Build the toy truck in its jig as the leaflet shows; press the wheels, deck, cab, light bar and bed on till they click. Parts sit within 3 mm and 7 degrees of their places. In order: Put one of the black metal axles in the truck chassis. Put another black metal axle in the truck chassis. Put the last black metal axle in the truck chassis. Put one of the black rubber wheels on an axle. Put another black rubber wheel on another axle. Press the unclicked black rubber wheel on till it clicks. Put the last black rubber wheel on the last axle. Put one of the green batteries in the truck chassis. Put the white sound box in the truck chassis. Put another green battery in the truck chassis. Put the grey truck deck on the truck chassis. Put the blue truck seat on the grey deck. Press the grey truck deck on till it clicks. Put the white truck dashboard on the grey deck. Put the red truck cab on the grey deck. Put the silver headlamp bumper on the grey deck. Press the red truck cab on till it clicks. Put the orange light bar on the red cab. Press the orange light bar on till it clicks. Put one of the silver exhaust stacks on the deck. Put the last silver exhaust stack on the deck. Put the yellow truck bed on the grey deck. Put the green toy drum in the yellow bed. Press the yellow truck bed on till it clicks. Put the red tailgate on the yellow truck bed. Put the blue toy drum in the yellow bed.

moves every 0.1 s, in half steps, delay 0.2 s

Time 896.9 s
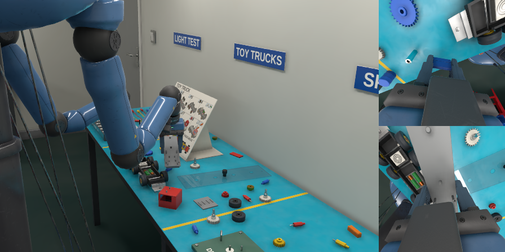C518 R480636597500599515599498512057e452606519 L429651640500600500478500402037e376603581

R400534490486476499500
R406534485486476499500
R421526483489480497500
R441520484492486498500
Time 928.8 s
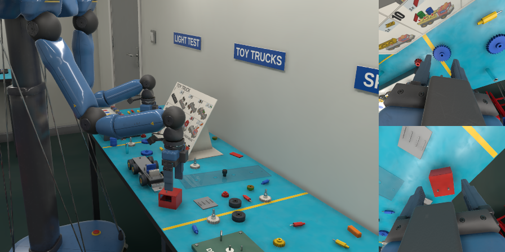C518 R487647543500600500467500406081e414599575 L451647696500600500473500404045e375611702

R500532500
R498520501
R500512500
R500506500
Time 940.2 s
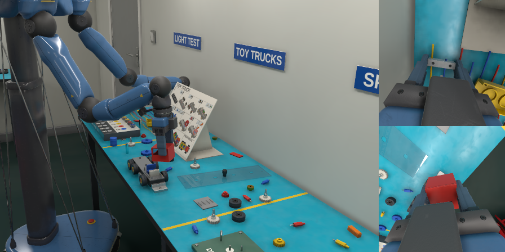C518 R479625567508600496467499406057e407596600 L499661763512595472407500462057e420592749

L483440498503488501500
L465442494504480503500
L448452492506472503500
L438464490506464503500
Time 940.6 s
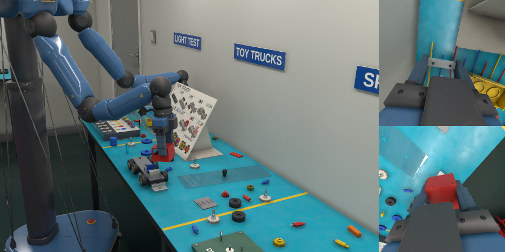C518 R480625567508600496467499406057e407596600 L495649763513596475411500454057e414597747

L432466487506462503500
L427464487506462503500
L424462486505462502500
L422462481503462501500
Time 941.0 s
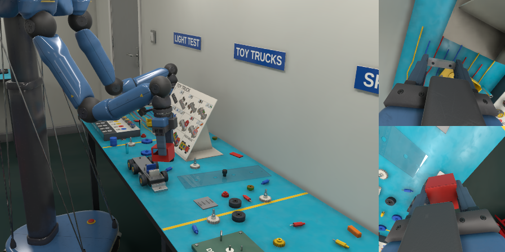C518 R479625567508600496467499406057e407596600 L483642760517597483425502434057e403603742

L419466467501466502500
L421478449496472502500
L427496428488480504500
L434512411483488507500
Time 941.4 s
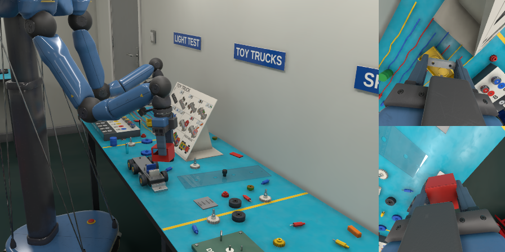C518 R479625567508600496467499406057e407596600 L466634754520597490445503417057e387609735

L434516406482494509500
L433514409481494510500
L438510413482490512500
L450510420487486514500
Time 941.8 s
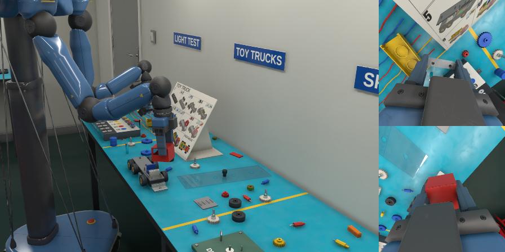C518 R480625567508600496467499406057e407596600 L449636733516597479453489412057e368611727

L498510437499478514500
L548510454509472513500
L572506457515468510500
L577500452515466508500
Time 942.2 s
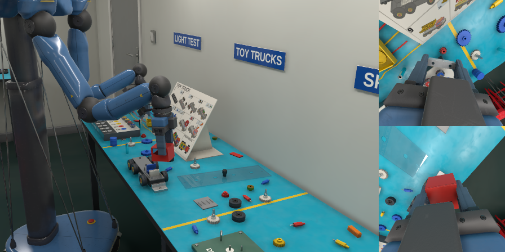C518 R479624567508600496467499406057e407596600 L446638720510597478467483407057e364611727

L574492442515466503500
L568486432515466499500
L561480424516466496500
L558474417514466492500
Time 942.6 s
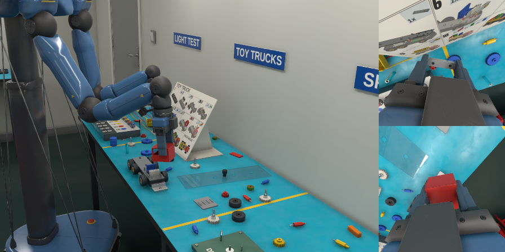C518 R480625567508600496467499406057e407596600 L462638708509599493493494400057e382610726

L550470412510466490500
L542468409510468488500
L534466416510472488500
L524470426506478490500
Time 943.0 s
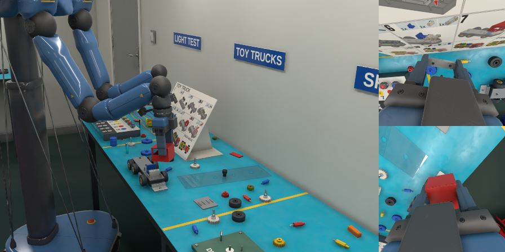C518 R480625567508600496467499406057e407596600 L474632689515599507519504402057e397606716

L511482458501488493500
L502494487
hold
L499500503500500500500
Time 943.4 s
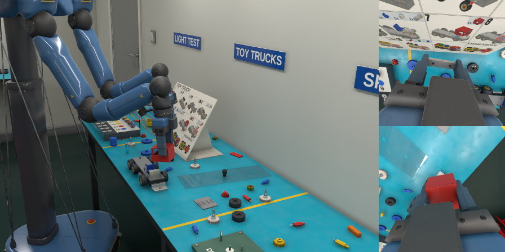C518 R480625567508600496467499406057e407596600 L479627676520597513532506406057e404601707

hold
B500495505
B501485512
B502473521
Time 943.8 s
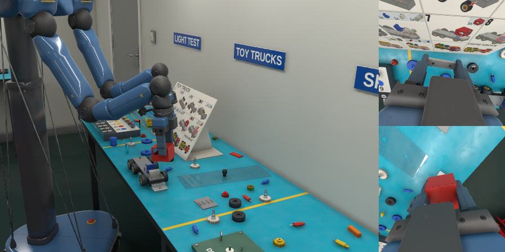C518 R480624567508600496467499406057e407596600 L479627677520597513532506406057e404601707

B504463528
B504455535
B505450540
B506446543
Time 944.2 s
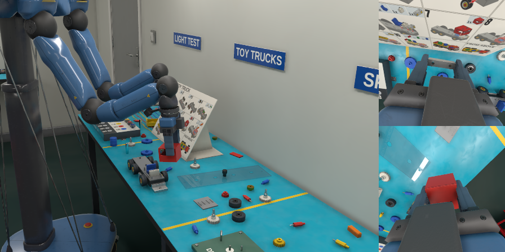C518 R487624565509600496474499404057e411596593 L478627674519597514539506408057e402601700

B506445544
B506446544
B506448542
B505452538
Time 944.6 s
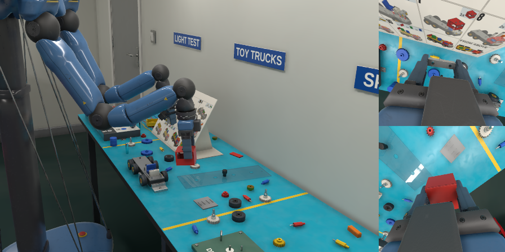C518 R504625560509600498489499401057e426596575 L479627666516597517553506415057e399601679

B504459533
B503468527
B502477519
L497498506 B501488510
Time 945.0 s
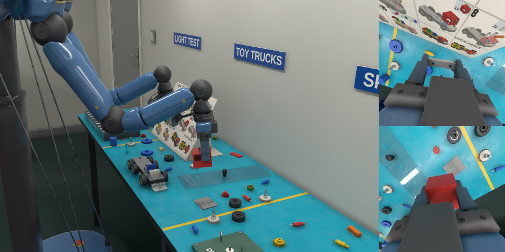C518 R516625558509600499499499400057e437595565 L480627661514597519561506421057e400601666

B500495504
B498494506
B495486512
B493477519
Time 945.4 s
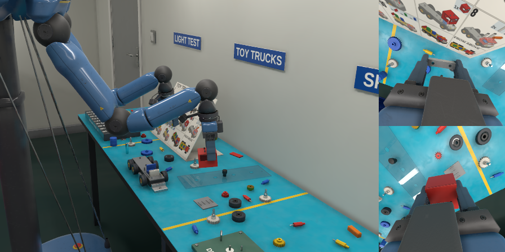C518 R519624559509600499502499400057e439596564 L480627661514597519563506423057e399601663

B492468525
B491462530
B489458534
B488455537
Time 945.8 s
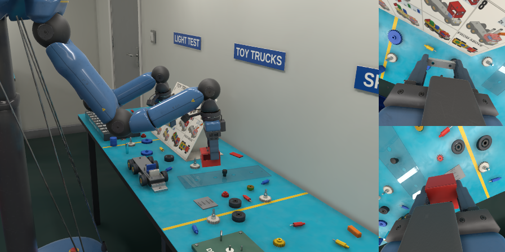C518 R522624558509600499508499400057e441596559 L477627658513597519568506427057e397601657

B488453539
B488453539
B489453539
B489455537
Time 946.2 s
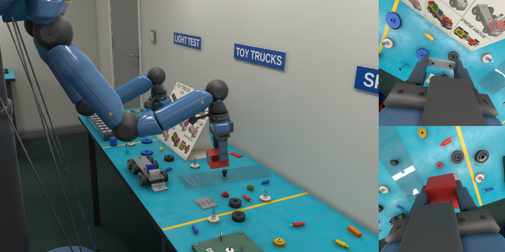C518 R529624556509600501521499402057e450596546 L471627649510597521577506436057e392601636

B490459534
B491464530
B492470525
B493477520
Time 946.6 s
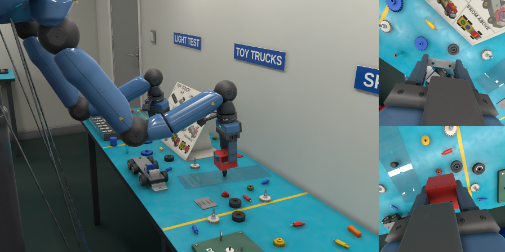C518 R535625556509600502530499405057e456596539 L468627643508597522583506444057e390601624

B496485513
B498493506
B498497503
B495494507
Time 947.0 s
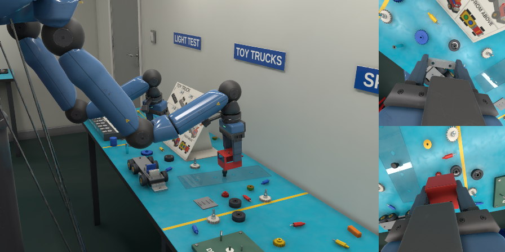C518 R537625556509600502535499406057e461596535 L467627639507597523585506448057e390601615

B490486514
B485478521
B481472526
B478468530
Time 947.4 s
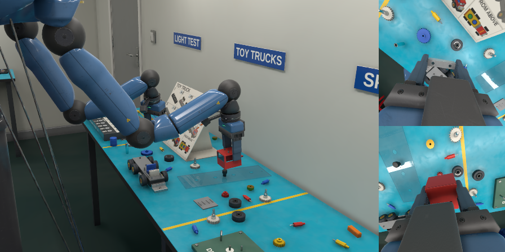C518 R537625558509600502539498408057e461596532 L463628638506597522587506452057e387601609

B476465534
B474462537
B473460539
B474460539
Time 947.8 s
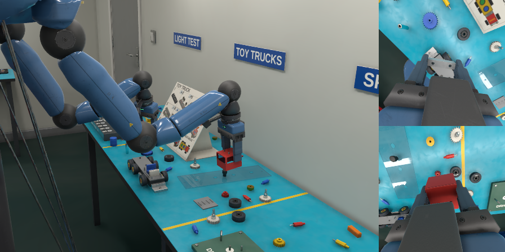C518 R537625556509600503547499412057e463596525 L456627629504597523591506460057e383601597

B474461538
L502500499 B475463536
B477466534
B480471530
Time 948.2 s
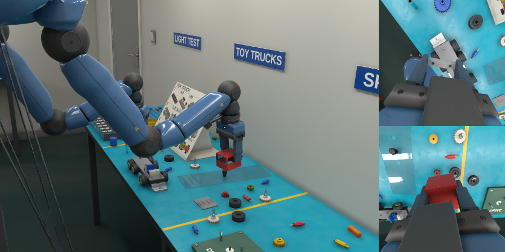C518 R536624555508600504557499418057e467596516 L447627618501597523596506471057e379601578

B483476525
B487481519
B491487512
B496494505
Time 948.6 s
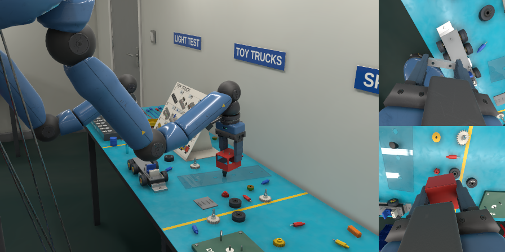C518 R536624555508600505564499424057e471596508 L441627609499597524598506480057e377601560

B499497503
B500492506
B499482512
B498472518
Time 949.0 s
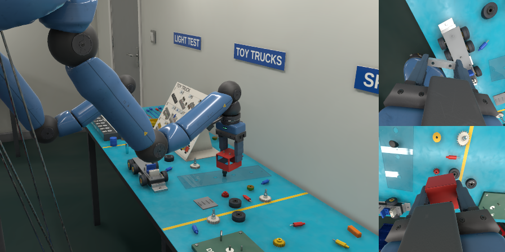C518 R536624555508600505566499424057e472596508 L441627608499597523598506481057e377601558

B497465523
B497458527
B497453531
B498450534
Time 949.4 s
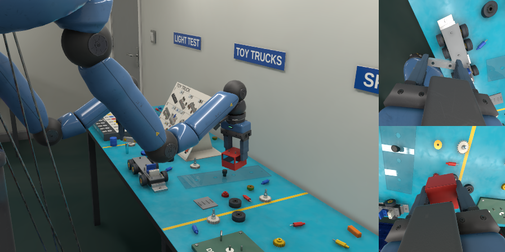C518 R542624557508600506570499429057e479596506 L443627604497597523599506487057e382601552

B498448535
B498447536
B498447536
B497449535
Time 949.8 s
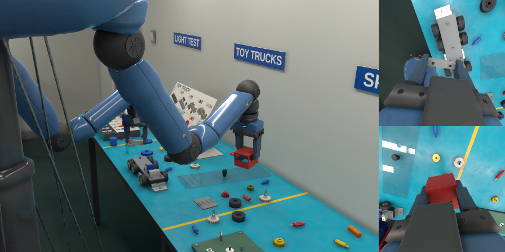C518 R554625562507600506578499437057e499596503 L451627597495597523600506499057e398601536

B497451533
B498455530
B498461527
B498468522
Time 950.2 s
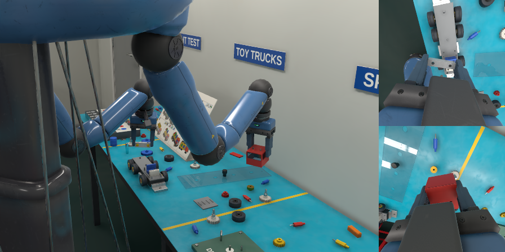C518 R563625566506600507583499445057e512596503 L457627591492597522599506509057e408601527

B498475517
B499483512
B500492506
hold
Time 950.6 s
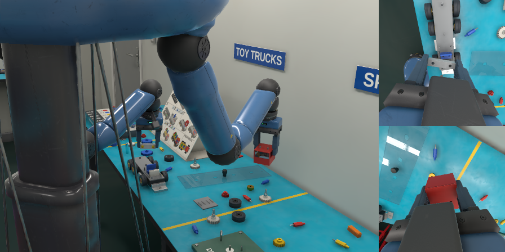C518 R569625570505600507587499450057e523596504 L461627588491597522599506515057e417601521

hold
hold
hold
hold
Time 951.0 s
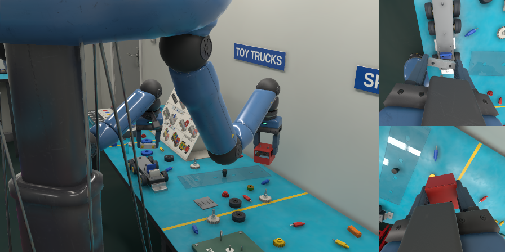C518 R568625570506600507587499451057e524596504 L461627589491597521599506515057e418601520

hold
hold
hold
L501504497500498500500
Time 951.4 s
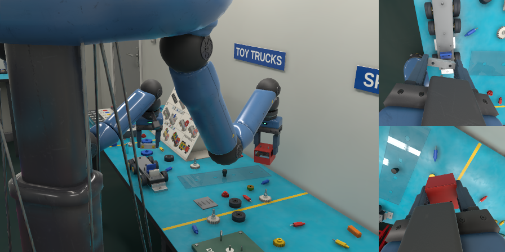C518 R569625570505600507587499451057e524596504 L461627588491597522599506515057e418601520

L510522481503490501500
L519542463505480502500
L523556449509474500500
L524562448511474499500
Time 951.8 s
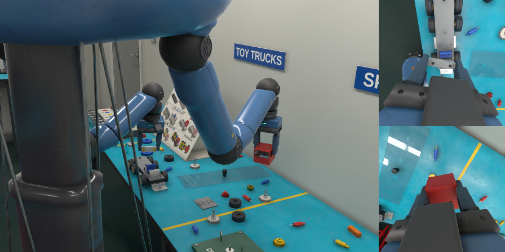C518 R569625570506600507587499451057e524596504 L463632584488597522597506523057e418602517

L525556462509478495500
L525542480509484491500
L516524492
L505508497502498499500
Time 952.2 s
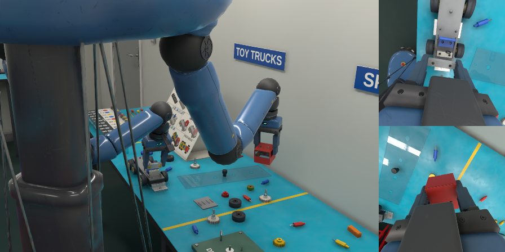C518 R569624570506600507587499451057e524596504 L468643576486595527592502539057e417605511

hold
hold
hold
hold
L500498500
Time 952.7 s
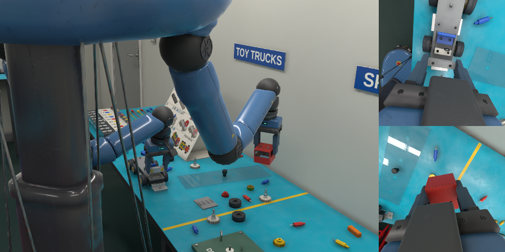C518 R569625570506600507587499451057e524596504 L470645576487595528591500541057e416605509

L500496500
hold
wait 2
L500512500
L500522500
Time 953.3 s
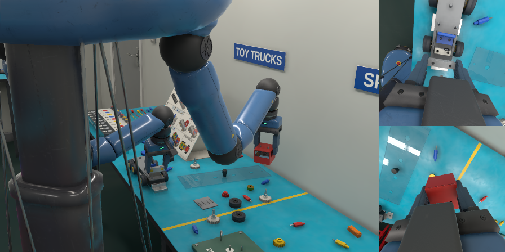C518 R569625570506600507587499451057e524596504 L470645576487595528591500541057e417605509

L499522498
L499518498
L499516498
L500512500
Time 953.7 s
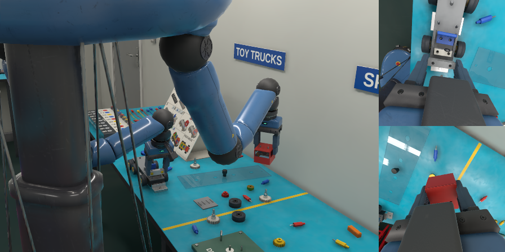C518 R569625570506600507587499451057e524596504 L470649576487595528591500541057e416605509

L500508500
hold
hold
hold
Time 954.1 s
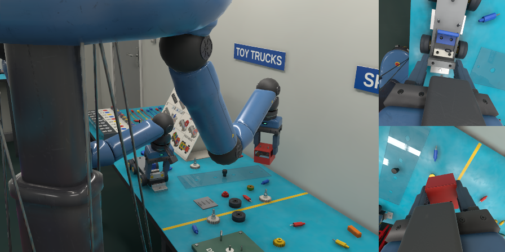C518 R569625570506600507587499451057e524596504 L470652576487595528591500541057e416605509

L500498500499500498510
L500498500499500498508
hold
hold
hold
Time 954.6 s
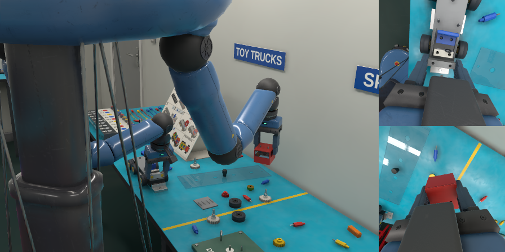C518 R569625570506600507587499451057e524596504 L470652576488595528591500541057e416606509

hold
R484500508500496500500 L500486500
R454504525498488501500 L500464500
R429506538498482501500 L484450495496498497500
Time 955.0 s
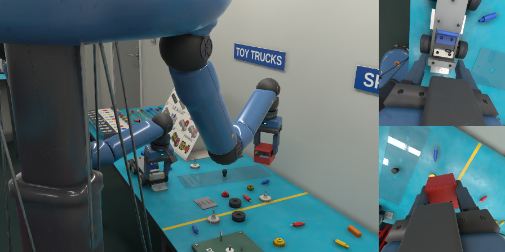C518 R569625570506600507587499451057e524596504 L470652576488595528591500541065e416606509

R414506544498478501500 L455452483488498495500
R405506544496476502500 L429466477484494491500
R403506539496476502500 L408486477484488491500
R403506534498476501500 L398504480485482492500
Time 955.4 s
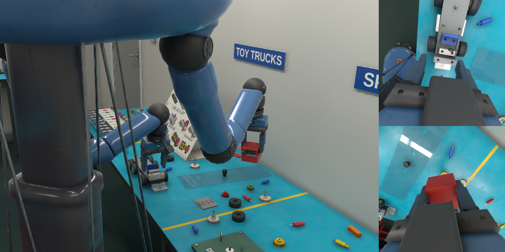C518 R555626578504600507593499462057e519596507 L465642574490597524591499541065e413606508

R401508531498476501500 L397514485487476493500
R401508526496476502500 L397518485491472496500
R400508522496476502500 L397520481491470496500
R399506515498476501500 L398518471491470496500
